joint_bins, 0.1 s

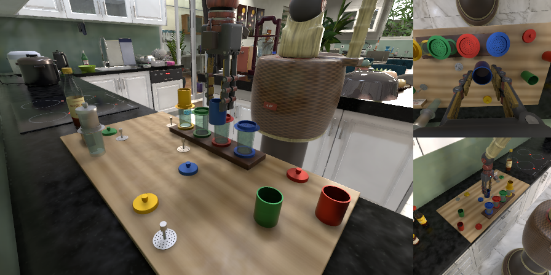R joints -6 17 35 93 0 34 4, 572 54 200, 1 0 -100, -3 100 0, 47. Torso joints 415. Camera 952 423 341, -61 -66 -43, -74 67 1

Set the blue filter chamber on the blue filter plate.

122 120 129 136 128 126 134 74 128
